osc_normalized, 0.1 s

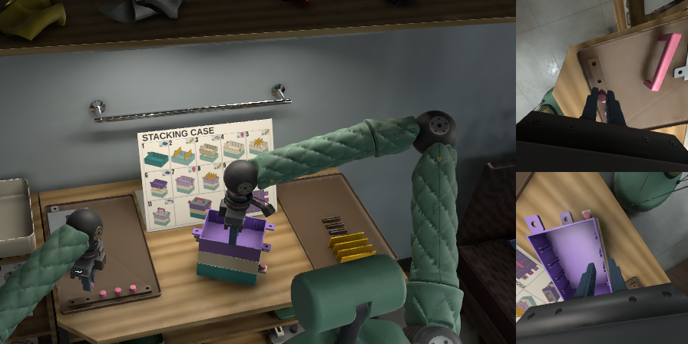R 555 83 179, 0 0 -100, -90 44 0, 24. L 562 466 73, 0 0 -100, 89 -45 1, 15. Camera -627 538 1455, 71 -30 -64, -30 -95 11

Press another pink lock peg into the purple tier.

[0.020, -0.146, 0.044, 0.000, -0.001, 0.044, 0.57, 0.035, -0.125, 0.103, 0.000, 0.000, 0.001, 0.99]
